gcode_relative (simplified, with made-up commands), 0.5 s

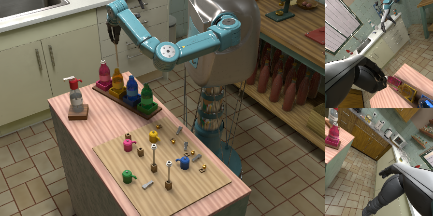R 357 -426 1124, 0 0 -100, 100 0 0, 96, tips 15 -12 123, 21 106 124, 4 106 125. L 498 35 1199, -1 1 -100, -26 96 1, 12, tips 15 -32 125, 24 -59 126, 6 -59 126. Base. Camera 609 1622 2098, -16 -76 -63, -98 20 0

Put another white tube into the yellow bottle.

T2 G91 G1 X1.1 Y-9.1 Z-7.3 A0.1 B-0.1 C-0.4 S0.0
